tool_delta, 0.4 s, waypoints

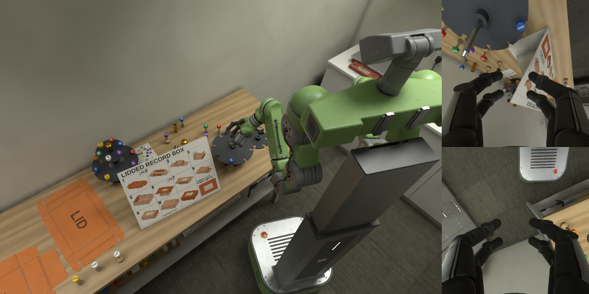R 680 1133 1058, 0 100 0, -97 0 -24, 46, tips 18 -31 146, 18 31 147, -18 31 147, -18 -31 147. L 85 1067 877, -63 78 -2, 4 1 -100, 41, tips 19 29 146, 18 -29 146, -18 -29 146, -18 29 146. Base. Camera 1324, 3 79 61, 100 -4 0

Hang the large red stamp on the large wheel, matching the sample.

R499500500500500500501t500500500i500500500m500500500r500500500 L423409554508513512501t500500500i500500500m500500500r500500500 B500500500
